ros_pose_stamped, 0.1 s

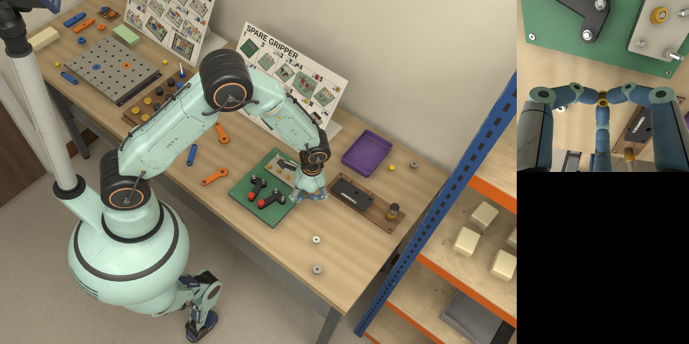R 364 -298 69, 0 0 -100, 96 -28 0, 12, tips 0 -14 133, 12 6 133, -12 6 133. Base. Camera -305 -655 1322, 43 35 -83, 64 -77 0
pose: {position: {x: 0.3641, y: -0.2983, z: 0.0691}, orientation: {x: -0.800, y: -0.600, z: 0.003, w: 0.000}}
gripper: {position: 0.0115}
thumb: {thumb_x: 0.0000, thumb_y: -0.0142, thumb_z: 0.1325}
index: {index_x: 0.0121, index_y: 0.0065, index_z: 0.1329}
middle: {middle_x: -0.0117, middle_y: 0.0064, middle_z: 0.1327}
base: {forward: 0.0000, left: 0.0000, turn_left: 0.000}

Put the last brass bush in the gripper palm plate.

pose: {position: {x: 0.3891, y: -0.2498, z: 0.0656}, orientation: {x: -0.796, y: -0.606, z: -0.001, w: 0.005}}
gripper: {position: 0.0000}
thumb: {thumb_x: 0.0000, thumb_y: -0.0095, thumb_z: 0.1293}
index: {index_x: 0.0041, index_y: 0.0023, index_z: 0.1271}
middle: {middle_x: -0.0041, middle_y: 0.0018, middle_z: 0.1272}
base: {forward: 0.0000, left: -0.0002, turn_left: 0.000}
